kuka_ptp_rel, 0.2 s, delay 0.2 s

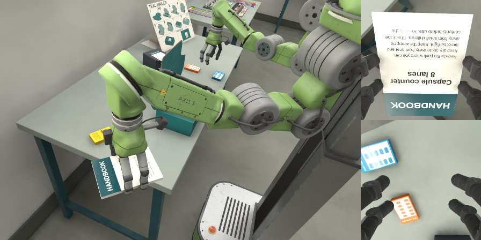R joints 28 -13 85 36 52 -138 -48, 468 -400 941, 0 0 -100, 31 95 0, 75, tips 19 -46 147, 18 45 146, -18 45 147, -18 -45 147. L joints 39 -1 91 25 66 -154 -15, 440 484 1028, 0 0 -100, -74 67 0, 100, tips 18 59 147, 18 -58 147, -18 -58 147, -18 58 147. Torso joints 729. Base. Camera 247 797 1506, 20 -74 -65, -92 -37 13

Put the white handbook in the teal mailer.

R: PTP_REL {A1 -0.15, A2 0.20, A3 -0.14, A4 -0.11, A5 -0.10, A6 0.05, A7 0.10}
R: GRIP(75.1)
L: PTP_REL {A1 -7.62, A2 -9.68, A3 0.21, A4 10.98, A5 5.17, A6 -5.70, A7 17.91}
L: GRIP(85.3)
